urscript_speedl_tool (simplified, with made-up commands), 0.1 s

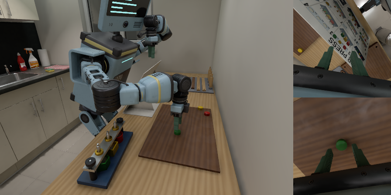R 137 418 641, 0 100 0, 41 0 91, 48. L 28 157 1074, 0 100 0, -34 0 94, 43. Base. Camera 478, -1 39 92, 100 3 0

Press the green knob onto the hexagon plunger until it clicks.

right: speedl(in_tool([0.000, 0.000, 0.000, 0.00, 0.00, 0.00]), a=5)
right: rq_move(144)
left: speedl(in_tool([0.000, 0.000, 0.000, 0.00, 0.00, 0.00]), a=5)
left: rq_move(155)
set_base([0.000, 0.000, 0.00])
